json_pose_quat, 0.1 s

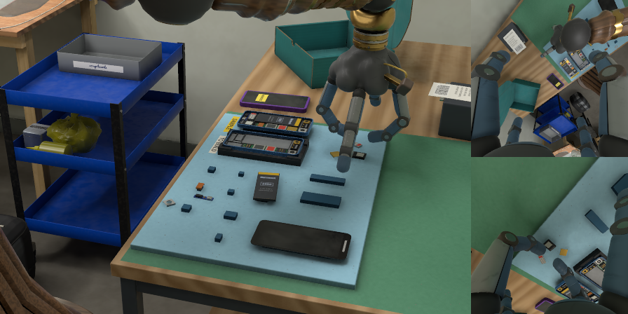R 773 149 48, 0 0 -100, -99 14 0, 27, tips 0 -23 163, 146 0 158, 0 23 163, -146 0 157. L 738 285 449, 0 0 -100, 0 -100 0, 195, tips 0 110 179, 110 0 179, 0 -110 179, -110 0 179. Camera 794 -1040 629, -19 86 -47, 98 22 1
{"right": {"position": [0.773, 0.149, 0.048], "rotation": [0.000, -0.656, 0.755, -0.001], "gripper": 0.027, "thumb": [0.000, -0.023, 0.163], "index": [0.146, 0.000, 0.158], "middle": [0.000, 0.023, 0.163], "ring": [-0.146, 0.000, 0.157]}, "left": {"position": [0.738, 0.285, 0.449], "rotation": [0.000, -1.000, 0.000, 0.001], "gripper": 0.195, "thumb": [0.000, 0.110, 0.179], "index": [0.110, 0.000, 0.179], "middle": [0.000, -0.110, 0.179], "ring": [-0.110, 0.000, 0.179]}}

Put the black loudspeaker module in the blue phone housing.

{"right": {"position": [0.773, 0.149, 0.041], "rotation": [0.000, -0.653, 0.758, -0.001], "thumb": [0.000, -0.022, 0.163], "middle": [0.000, 0.024, 0.163]}, "left": {"rotation": [0.001, -1.000, 0.000, 0.002]}}
